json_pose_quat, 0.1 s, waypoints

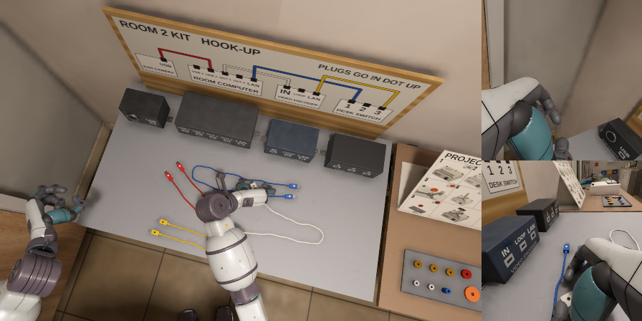R 634 -307 9, 55 -20 -81, -34 -94 0, 22, tips 24 28 133, 25 88 135, 9 54 92. L 601 237 279, 60 -40 -69, -55 -84 0, 14, tips 24 -34 134, 26 -82 136, 9 -55 93. Base. Camera 395 -221 1160, 28 -3 -96, -10 -100 0
{"right": {"position": [0.634, -0.307, 0.009], "rotation": [0.053, 0.937, -0.167, 0.302], "gripper": 0.022, "thumb": [0.024, 0.028, 0.133], "index": [0.025, 0.088, 0.135], "middle": [0.009, 0.054, 0.092]}, "left": {"position": [0.601, 0.237, 0.279], "rotation": [0.114, 0.881, -0.263, 0.375], "gripper": 0.014, "thumb": [0.024, -0.034, 0.134], "index": [0.026, -0.082, 0.136], "middle": [0.009, -0.055, 0.093]}, "base": [0.000, 0.000, 0.000]}

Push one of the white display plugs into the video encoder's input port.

{"right": {"position": [0.624, -0.305, 0.025], "rotation": [0.054, 0.937, -0.167, 0.302], "thumb": [0.024, 0.029, 0.133], "middle": [0.009, 0.054, 0.093]}, "left": {"position": [0.601, 0.236, 0.280], "gripper": 0.013, "thumb": [0.024, -0.033, 0.132], "index": [0.026, -0.082, 0.135]}, "base": [0.000, 0.000, 0.001]}
